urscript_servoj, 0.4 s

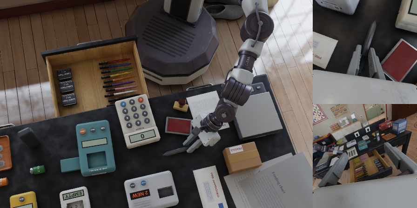R joints -16 66 41 144 -43 -12 -80, 473 -286 429, 87 46 -16, 45 -89 -7, 104. L joints 77 37 -89 38 -39 15 -129, 767 356 137, 59 -28 -76, -64 -74 -22, 21. Torso joints 608. Camera 1190 349 1537, -35 -11 -93, -44 90 6
servoj([-0.2784, 1.1524, 0.7214, 2.5073, -0.7473, -0.2120, -1.3903]) # right
rq_move(0) # right
servoj([1.3442, 0.6403, -1.5544, 0.6630, -0.6890, 0.2596, -2.2552]) # left
rq_move(204) # left
set_torso([0.608])

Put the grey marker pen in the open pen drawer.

servoj([-0.2765, 1.1544, 0.7177, 2.5063, -0.7455, -0.2130, -1.3904]) # right
servoj([1.3439, 0.6353, -1.5575, 0.6519, -0.6882, 0.2650, -2.2573]) # left
rq_move(226) # left
